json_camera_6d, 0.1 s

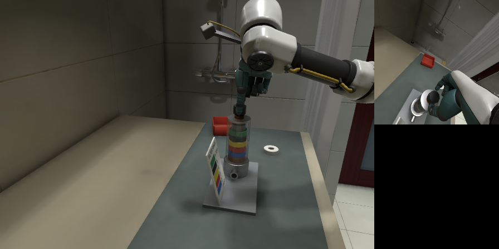R 132 -47 671, -10 91 40, 31 -35 88, 23, tips 14 20 124, 15 73 125, 6 43 74, -10 40 66, -22 39 59. Base. Camera 410, -1 -93 -37
{"arm": {"position": [0.132, -0.047, 0.671], "rotation": [-0.945, -0.217, 0.246, 0.311, -0.353, 0.883], "gripper": 0.023, "thumb": [0.014, 0.020, 0.124], "index": [0.015, 0.073, 0.125], "middle": [0.006, 0.043, 0.074], "ring": [-0.010, 0.040, 0.066], "little": [-0.022, 0.039, 0.059]}, "base": [0.000, 0.000, 0.000]}

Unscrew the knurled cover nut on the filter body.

{"arm": {"position": [0.131, -0.047, 0.671], "rotation": [-0.946, -0.214, 0.244, 0.308, -0.352, 0.884], "gripper": 0.022, "thumb": [0.015, 0.022, 0.124], "index": [0.015, 0.071, 0.125], "middle": [0.006, 0.044, 0.074], "ring": [-0.010, 0.040, 0.066], "little": [-0.021, 0.039, 0.059]}, "base": [0.000, 0.000, 0.000]}
